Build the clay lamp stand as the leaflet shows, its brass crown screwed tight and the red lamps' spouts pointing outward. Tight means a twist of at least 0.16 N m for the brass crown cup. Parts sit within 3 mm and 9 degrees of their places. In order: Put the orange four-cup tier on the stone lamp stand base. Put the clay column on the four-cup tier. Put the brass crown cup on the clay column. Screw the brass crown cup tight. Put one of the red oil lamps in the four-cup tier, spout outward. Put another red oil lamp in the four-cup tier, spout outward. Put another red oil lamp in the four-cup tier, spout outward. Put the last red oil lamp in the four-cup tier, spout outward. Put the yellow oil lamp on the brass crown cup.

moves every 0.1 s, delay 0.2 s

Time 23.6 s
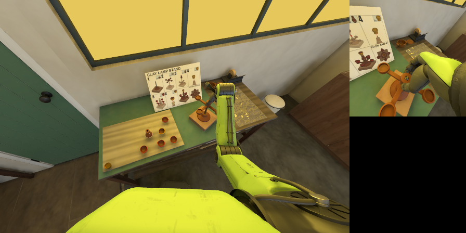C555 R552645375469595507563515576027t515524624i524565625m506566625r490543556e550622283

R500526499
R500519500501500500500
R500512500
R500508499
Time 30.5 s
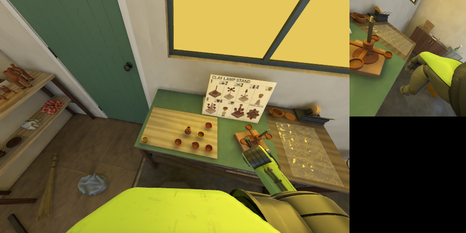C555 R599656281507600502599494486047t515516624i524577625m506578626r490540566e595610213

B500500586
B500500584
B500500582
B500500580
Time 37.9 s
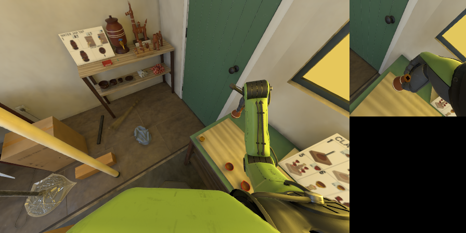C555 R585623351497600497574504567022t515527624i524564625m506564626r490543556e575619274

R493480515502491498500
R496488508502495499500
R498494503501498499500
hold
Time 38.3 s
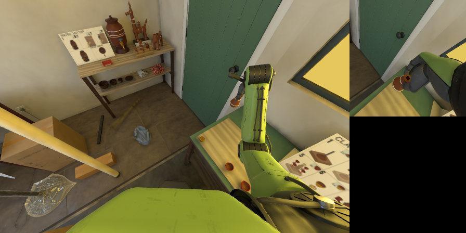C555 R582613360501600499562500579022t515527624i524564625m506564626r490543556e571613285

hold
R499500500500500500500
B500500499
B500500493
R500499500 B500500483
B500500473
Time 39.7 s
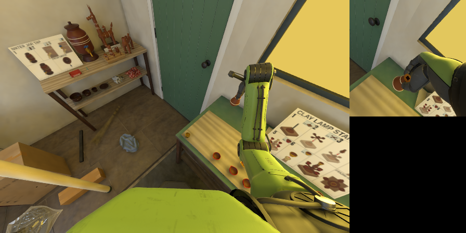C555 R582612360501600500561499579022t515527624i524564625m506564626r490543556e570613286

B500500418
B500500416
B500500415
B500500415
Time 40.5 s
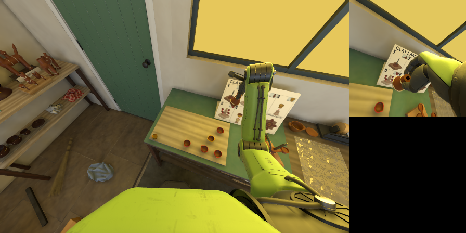C555 R582612360501600500561499579022t515527624i524564625m506564626r490543556e570613286

B500500430
B500500436
B500500443
R499500500 B500500451
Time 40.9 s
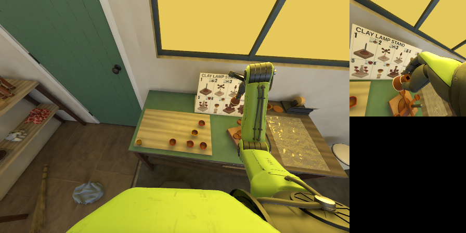C555 R582612360501600500561499579022t515527624i524564625m506564626r490543556e570613286

B500500458
B500500466
R499499500 B500500475
Rt500521493i499489497 B500500484
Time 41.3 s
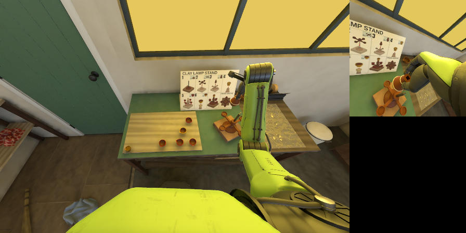C555 R582612360501600500561499579022t515527624i524564625m506564626r490543556e570613286

hold
R499499500
hold
hold
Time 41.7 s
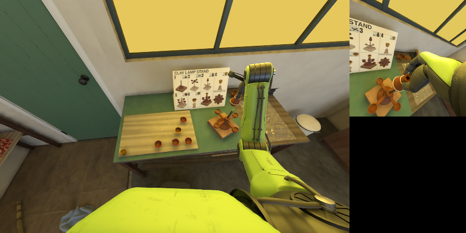C555 R581612360501600500561499579022t515527624i524564625m506565626r490543556e570613286

R500499500
Rt503521494m500487495
hold
hold
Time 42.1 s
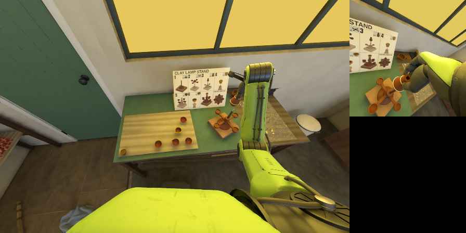C555 R581612361501600500561499579022t514527624i524564625m506565626r490543556e570613286

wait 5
R500499499
Rt504521494
hold
hold
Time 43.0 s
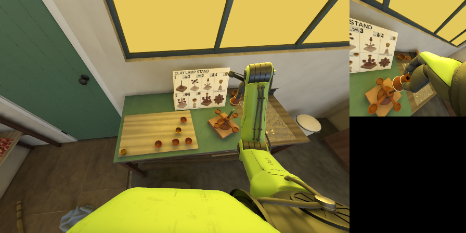C555 R582612360501600500561499579022t514527624i525564625m507564626r490543556e570613286

R503504497500500499500
R506510495499501498500
R508513494
R507512495500501498500
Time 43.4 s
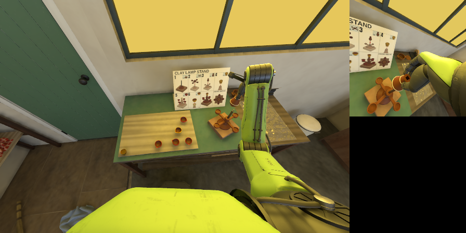C555 R583614359502600500561499579022t516527624i525564625m507564626r490543556e571613285

R505510497
R503507498
R501505499
R500503499
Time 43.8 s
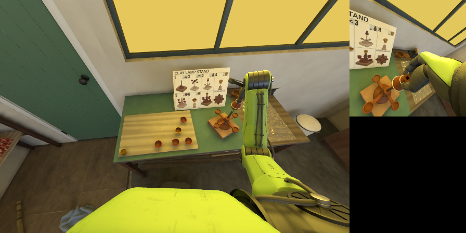C555 R585619358504600499562498579022t516527624i525564625m507564626r490543556e572615281

R500502500
R500501500
hold
hold
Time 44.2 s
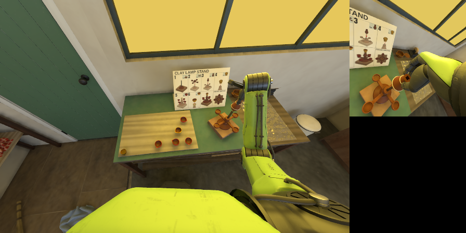C555 R586620358504600499562498578022t516527624i525564625m507564626r490543556e573616280

hold
R499501500
R499503500
R500504500499500500500
R500505500
R500505500
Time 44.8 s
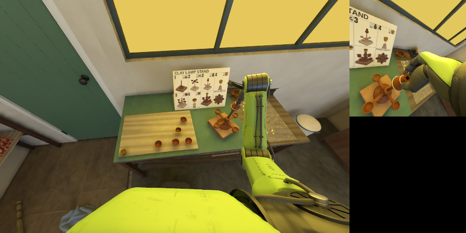C555 R585621358504600499562498579022t516527624i525564625m507564626r490543556e573616279

R499505500
R499505500
R499505500
R500505500500500500500
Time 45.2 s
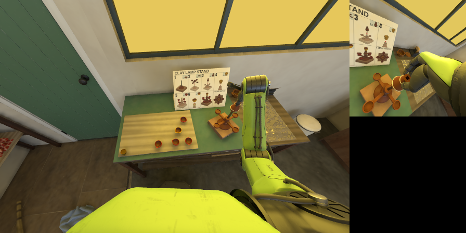C555 R585623358504600498562499579022t516527624i525564625m507564626r490543556e572617279

R500505500
R500505500
R499505500
R499503500
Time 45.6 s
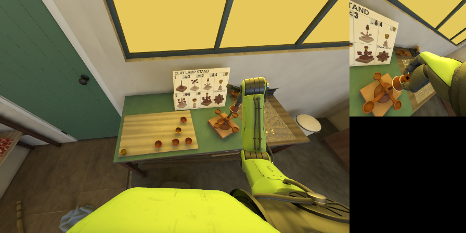C555 R586626358504600498562499579022t516527624i525564625m507564626r490543556e572618277

hold
hold
R499509499500500500500t501522493
R500518499
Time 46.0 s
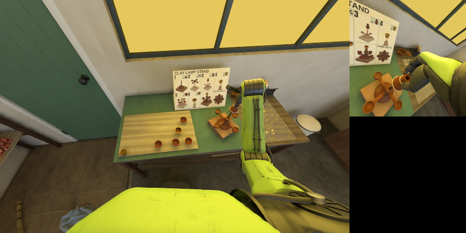C555 R586627358504600498562499579022t516527624i525564625m507564626r490543556e572618277

R500526500500499501500
R499528500
R499524500
R500517499501499500500
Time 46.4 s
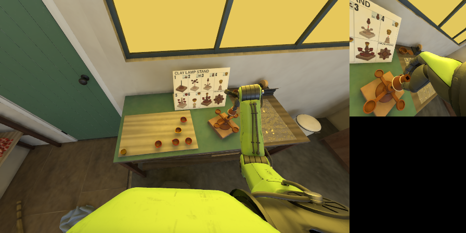C555 R586634358503600498561499579022t516527624i525564625m507564626r490543556e571620274

R500512499
R499508500
R499506500
R500504500
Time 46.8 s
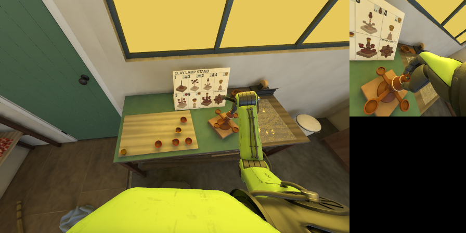C555 R586643358503600500560499580022t516527624i525564625m507564626r490543556e571623270

R500502500500500500500
R499501499
hold
hold
R500501500t501516496i498492498m499491496
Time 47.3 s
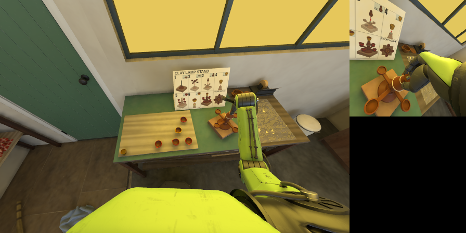C555 R586644358503600500560499580022t516527624i525564625m507564626r490543556e571623269

Rt500506499i499497499m500497499
Rt500499500i500501500m500501500
Rt500498500i500502500m500502500
Rt500497500i500503500m500504500
R500501500t500496500i500504500m500504500
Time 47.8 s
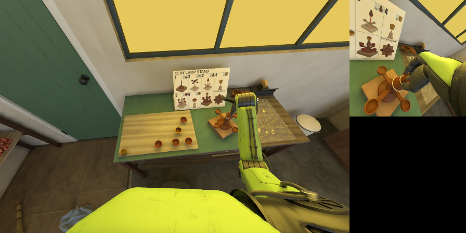C555 R586644358503600499560499580025t516525625i525565626m506565626r490543556e571623269

Rt500491500i500511500m500511500r500498504
Rt500494500i499509500r500497506
Rt499496500m500506500r500498508
hold
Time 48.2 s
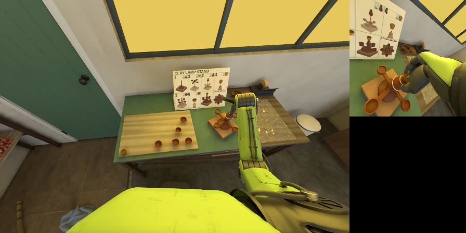C555 R586645358502600499560499580039t516519625i525573626m506573626r490541558e570623269

R500498500r500500504
R500492500
R499483500500501500500m500500499
R498469499500501499500t500501500
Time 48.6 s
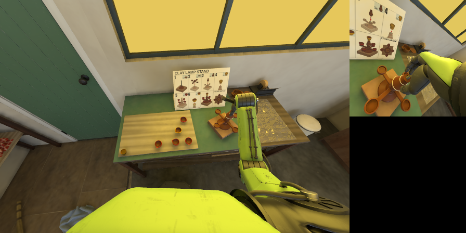C555 R586644358502600499560499580045t515517625i524577626m506577626r490540565e570623269

R494461498499500499500
R477473493498492499500
R458493487497483499500
R450518483497478499500i500499500
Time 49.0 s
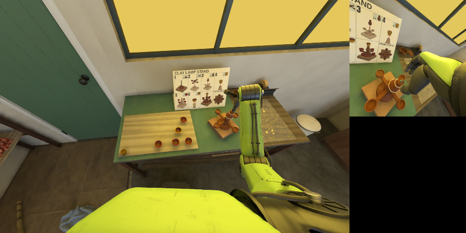C555 R585633357503600499561499580044t515517625i524577626m506577625r490540566e571621273

R450536482498478500500
R452546480499480501500
R454548479500481502500
R454547476501483502500
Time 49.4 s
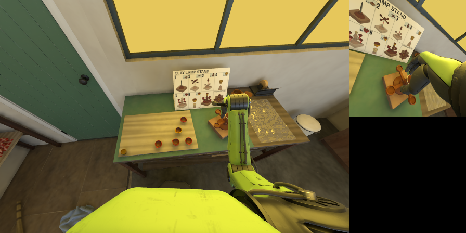C555 R564640350505600497533501594044t515518625i524576626m506577625r490540566e561628268

R455545473502484502500
R461538473502487502500
R468531476502491502500
R476522482501494502500
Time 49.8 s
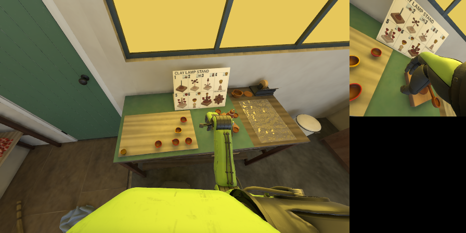C555 R546660340504600500509500600044t515518625i524576626m506577625r490540566e546635249

R484514487501496501500
R492507494
hold
R499500500
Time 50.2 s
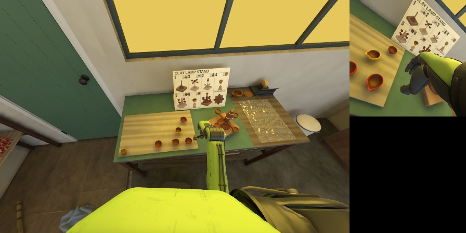C555 R537668333502600502500498600044t515518625i524576626m506577625r490540566e537637238

hold
R499500500500500500500
B500500505
B500500513
B500500524
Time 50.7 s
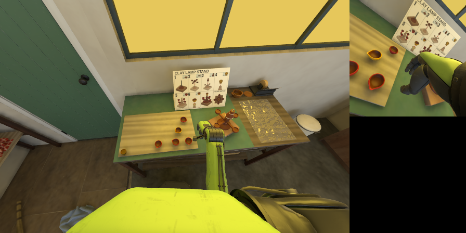C555 R536668333501600502500498600044t515518625i524576626m506577625r490540566e536637237

B500500534
B500500543
R499500500 B500500551
B500500558
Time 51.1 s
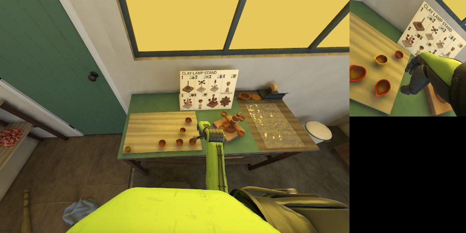C555 R536668333501600502500498600044t515518625i524576626m506577625r490540566e536637236

B500500565
B500500571
R499500501 B500500577
B500500580
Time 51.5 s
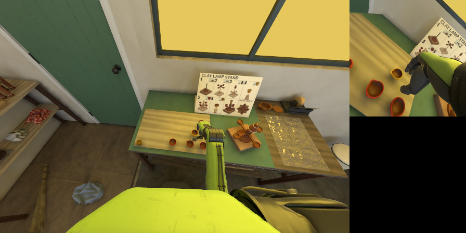C555 R536668333501600502500498600044t515518625i524576626m506577625r490540566e536637236

B500500582
B500500583
R499499500500500500500 B500500584
B500500583
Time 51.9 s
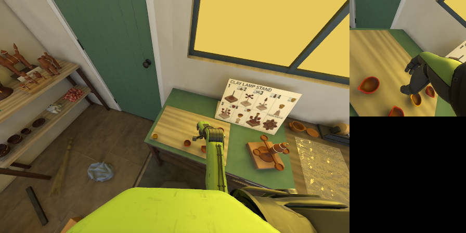C555 R536668333501600502500498600044t515518625i524576626m506577625r490540566e536637237

B500500581
R500500500 B500500577
B500500573
B500500567
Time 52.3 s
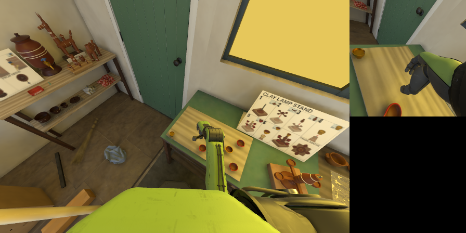C555 R536668333501600502500498600044t515518625i524576626m506577625r490540566e536637236

R500500499 B500500560
B500500553
B500500545
B500500536
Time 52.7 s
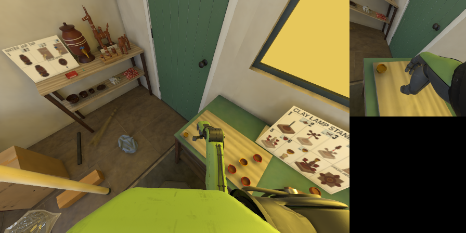C555 R536668333501600502500498600044t515518625i524576626m506577625r490540566e536637236

B500500526
R501500500 B500500516
hold
hold
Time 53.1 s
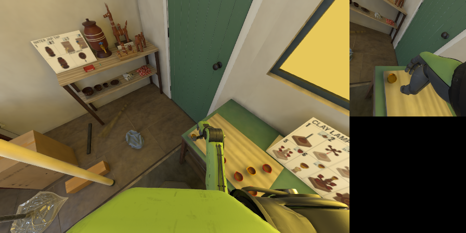C555 R536668333501600502500498600044t515518625i524576626m506577625r490540566e536637237

hold
Rt500499500i500502500m500499500 B500500500
Rt500493501i498509501m499490497
Rt500482501i495519501m499475480
Rt500475499i495524499m499469460
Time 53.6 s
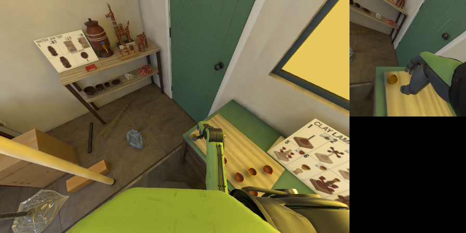C555 R536668333501600502500498600044t515517625i524576626m506576625r490540566e536637237

Rt500478497i494520497m500479460
Rm501493475
Rm501499488
Rm501500494
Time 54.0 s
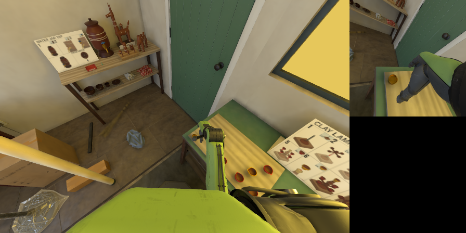C555 R536668333501600502500498600064t515494624i518602625m505544588r490540566e536637237

Rm500500496
hold
hold
hold
hold
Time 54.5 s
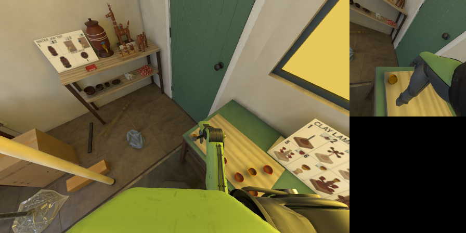C555 R536668333501600502500498600071t515488623i516606624m506544575r490540566e536637237

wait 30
R495505501499499500500t500511502i499496502
R489512502499497501500t500518502i499489502
R485518503499496501500i499489501
R485522503499496501500t500511500i500487500
R490521502t500510500i500489500
R495517501t500506500i500488500
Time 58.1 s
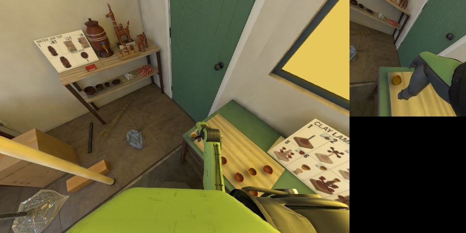C555 R533672334500600501497499600051t515503625i515595626m506544575r490540566e533637238

R499512500t500505500i500495500
R500509500i500496500
R500506499t500505500i500496500m500500499
R500504500t500501500i500498500m500500499
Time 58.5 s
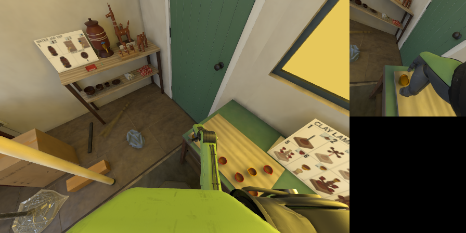C555 R530680334500600500495500600036t515512625i515582625m506544575r490540566e531637238

R500503500t501505499i501493499
R500502500t500498500i500501500m500500501
hold
hold
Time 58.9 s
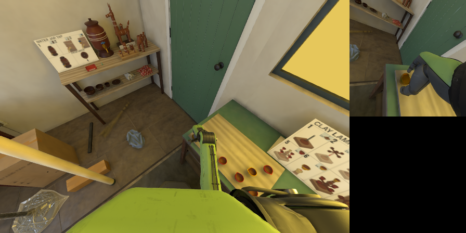C555 R530682334500600500495500600031t515515625i515579625m506544574r490540566e531637237

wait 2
Rt500505500i500496500
Ri500495500
Rt500505500i500495500
Rt500505500i500495500
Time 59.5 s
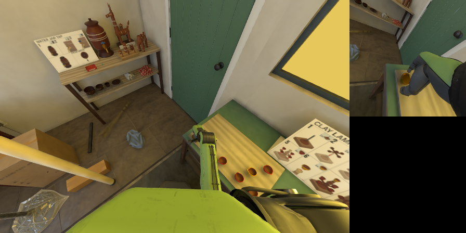C555 R530682334500600500495500600030t515516625i515578625m506544575r490540566e531637237

Rt500505500i500495500
Rt500504500i500495500
Rt500505500i500495500
Rt500505500i500499500
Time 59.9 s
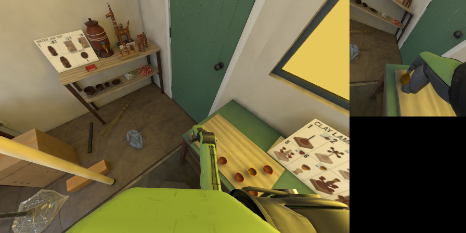C555 R530682334500600500495500600022t515521625i515573626m506544575r490540566e531637237

Rt500501500i500498500
Rt500505499i500493499m500500499
Rt501509498i501488498m500500497r500500497
Rt501512497i502487497
R500499500m500500497r500500497
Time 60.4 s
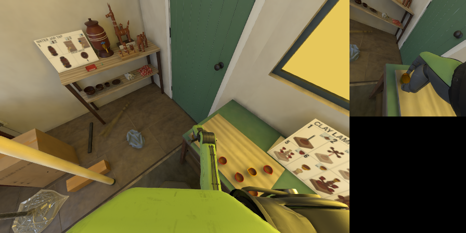C555 R530682334500600500495500600018t515524625i515571626m506544574r490540566e531637237

R501494500t501513497i502486497m500500497r500500497
R501488500i501487497m500500497
R501479502m500500497r500500497
R500471507
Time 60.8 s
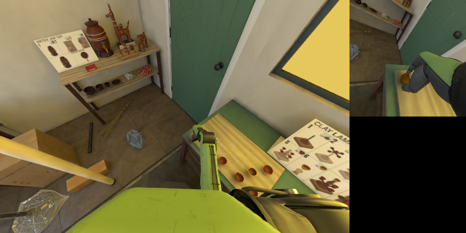C555 R530681334500600500495500600017t515524625i516569626m506544570r490540561e531637237

R502465522m500500497r500501497
R505462537500501500500
R508460547500502500500m500500497r500501498
R508459549500502500500
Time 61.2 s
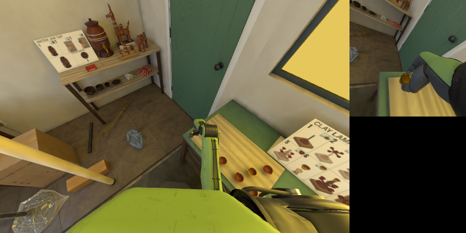C555 R531668341500600500495500600017t515524625i515569626m506544567r490541558e532636243

R509457547500502500500m500501498r500501499
R509455544500503500500
R510452541500503500500
R510451538500503500500
